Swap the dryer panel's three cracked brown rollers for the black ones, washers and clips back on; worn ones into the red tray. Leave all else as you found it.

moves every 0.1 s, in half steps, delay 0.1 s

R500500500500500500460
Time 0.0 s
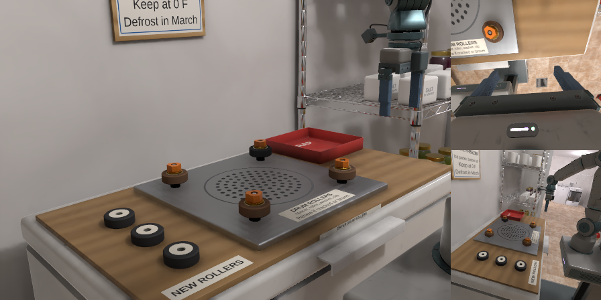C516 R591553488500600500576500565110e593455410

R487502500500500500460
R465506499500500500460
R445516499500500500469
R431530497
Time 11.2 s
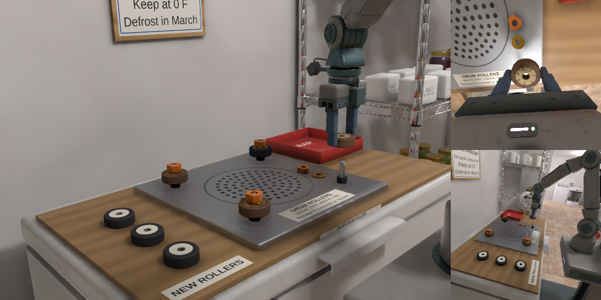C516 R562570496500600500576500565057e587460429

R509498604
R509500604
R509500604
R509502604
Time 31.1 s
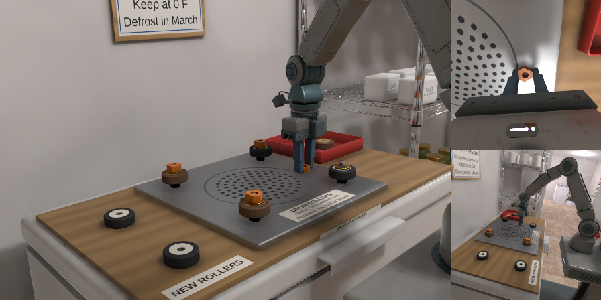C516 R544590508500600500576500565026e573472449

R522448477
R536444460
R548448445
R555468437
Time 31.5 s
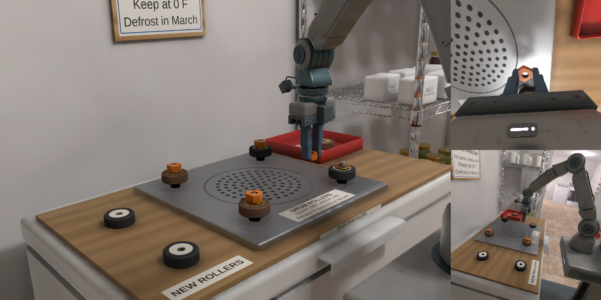C516 R549580503500600500576500565026e577466440

R555488439
R544502452
R530504468
R515504483
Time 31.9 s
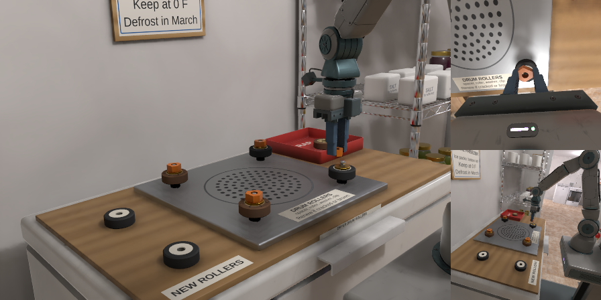C516 R560576490500600500576500565026e584460427

hold
hold
hold
R499508502
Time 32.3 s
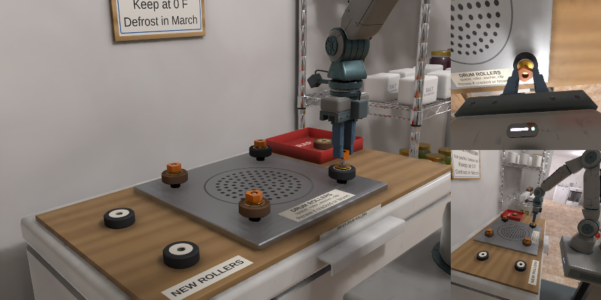C516 R562576488500600500576500565026e584459426

R499516502
R500524500
R500528500
R500532500
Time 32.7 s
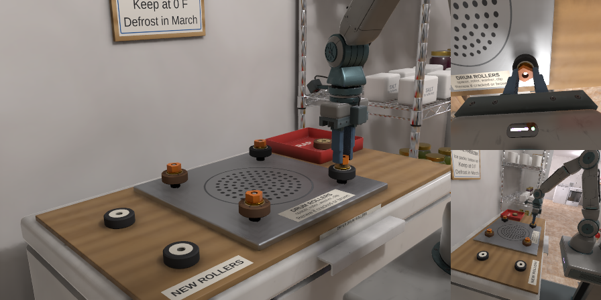C516 R562580488500600500576500565026e584460428

R500532500
R500534500
hold
hold
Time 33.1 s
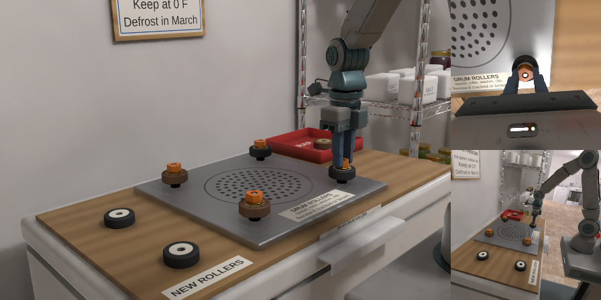C516 R562581488499600501576500565027e583460430

R500514500
R500500500
R500496500
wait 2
R500496500498500499520
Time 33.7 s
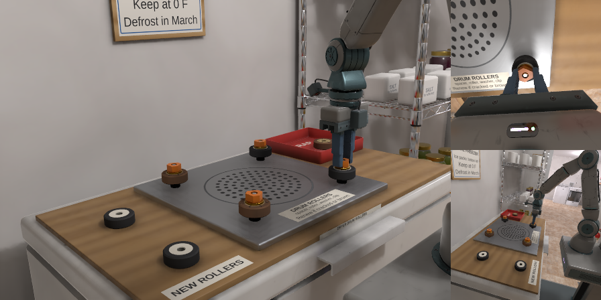C516 R562581488500600500576500565026e583461429

hold
hold
hold
R500496500
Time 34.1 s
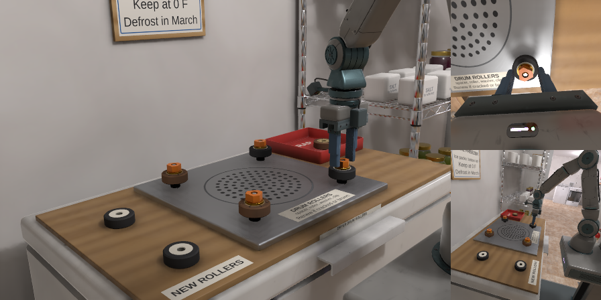C516 R562581488500600500576500566046e583460429

R494476495
R483460484
R457466460
R429482439
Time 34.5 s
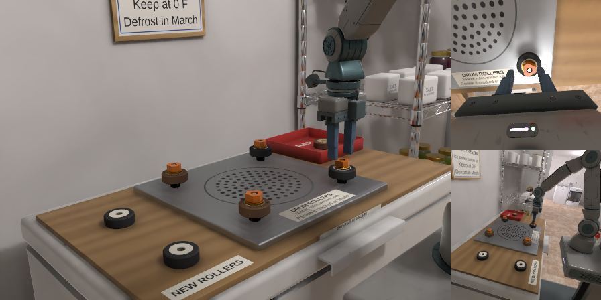C516 R559575486500600500576500565046e584459425

R415494427
R414500423
R415500426
R415500426
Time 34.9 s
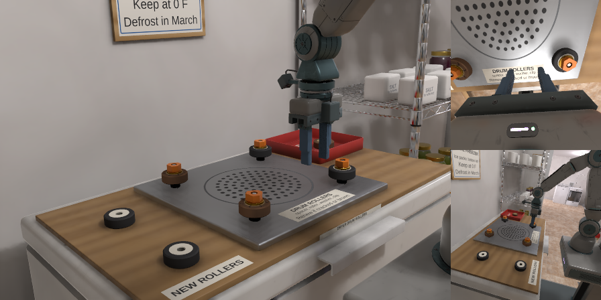C516 R541574470500600500576500565046e582457418

R415500426
R415502426
R417502426
R422502431
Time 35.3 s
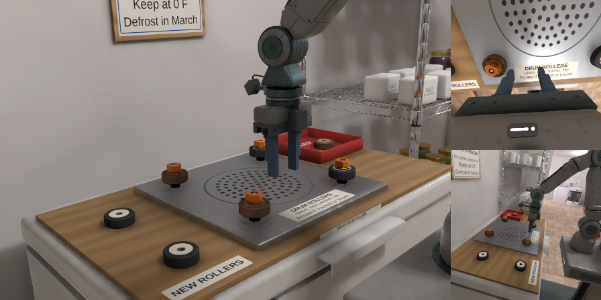C516 R523574455500600500576500565046e577458415

R437504445
R454506461
R476504480
hold
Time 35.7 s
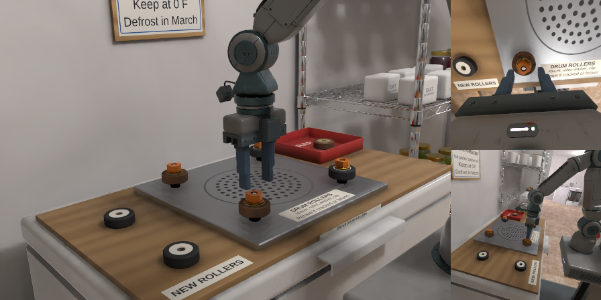C516 R511575444501600500576500566046e572459415

hold
R500500500
R500502500
R501514503
